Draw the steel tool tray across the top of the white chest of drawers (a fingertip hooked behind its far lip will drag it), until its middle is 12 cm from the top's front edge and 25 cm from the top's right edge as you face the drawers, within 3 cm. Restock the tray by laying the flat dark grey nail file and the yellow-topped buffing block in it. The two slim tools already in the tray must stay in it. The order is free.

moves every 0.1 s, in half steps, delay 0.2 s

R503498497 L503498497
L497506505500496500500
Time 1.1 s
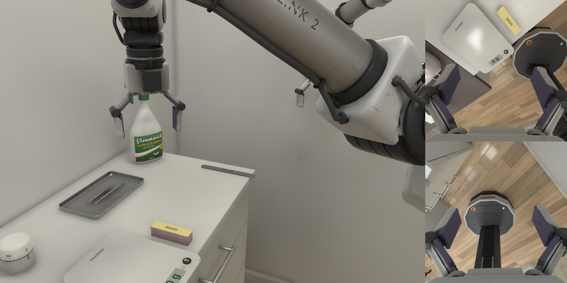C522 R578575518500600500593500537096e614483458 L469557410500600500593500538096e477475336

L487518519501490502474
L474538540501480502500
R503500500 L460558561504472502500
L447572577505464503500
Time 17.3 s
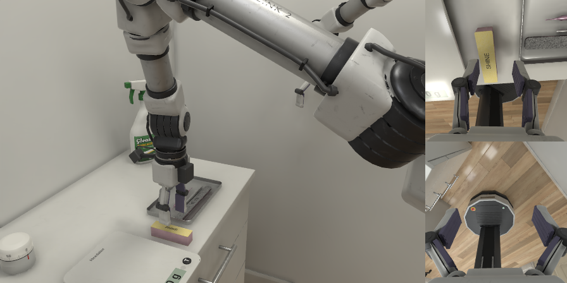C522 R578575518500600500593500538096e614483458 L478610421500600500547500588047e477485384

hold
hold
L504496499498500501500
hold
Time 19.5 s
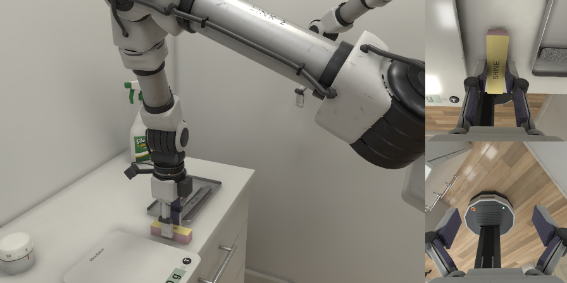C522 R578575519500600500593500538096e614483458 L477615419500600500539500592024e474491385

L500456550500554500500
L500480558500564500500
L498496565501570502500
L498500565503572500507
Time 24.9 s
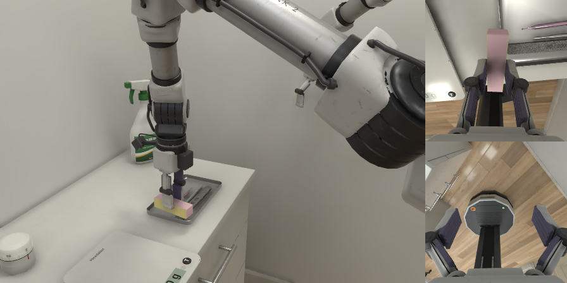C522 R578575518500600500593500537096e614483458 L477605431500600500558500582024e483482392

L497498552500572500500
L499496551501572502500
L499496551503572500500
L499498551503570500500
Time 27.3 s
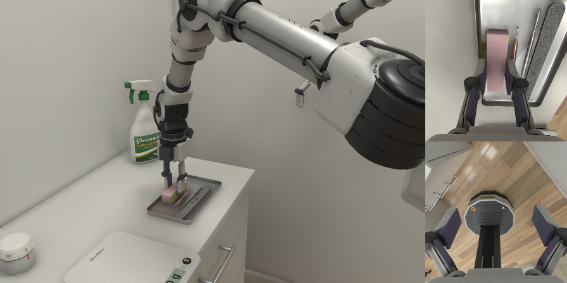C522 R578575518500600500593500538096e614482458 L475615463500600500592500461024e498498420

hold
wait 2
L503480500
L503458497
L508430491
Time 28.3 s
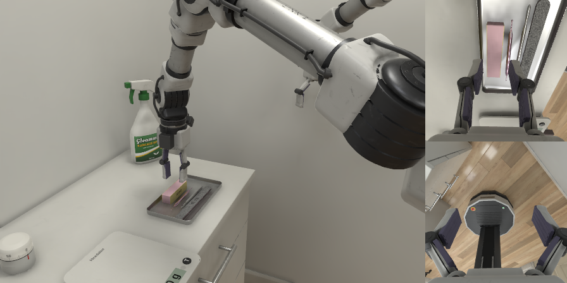C522 R578575518500600500593500538096e614482458 L475604462500600500592500461042e499489415

L527466464
L514484480
hold
L503498497
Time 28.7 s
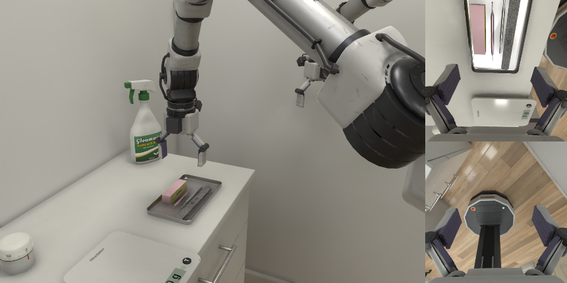C522 R578575518500600500593500537096e614483458 L481593454500600501592501461096e500476407

hold
hold
hold
hold
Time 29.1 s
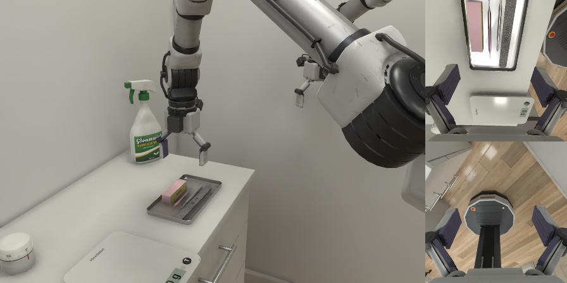C522 R578575519500600500593500537096e614483458 L482592453500600501592500461096e500476406

hold
hold
hold
hold
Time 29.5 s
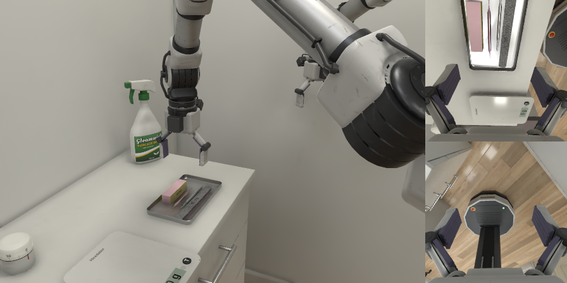C522 R578575518500600500593500538096e614483458 L482592453500600500592500461096e500476406

hold
hold
hold
hold
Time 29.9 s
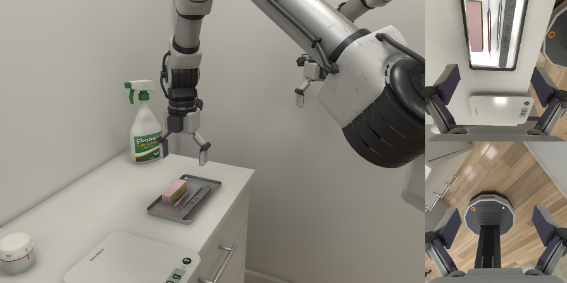C522 R578575518500600500593500538096e614483458 L482592453500600500592500461096e500476406

done
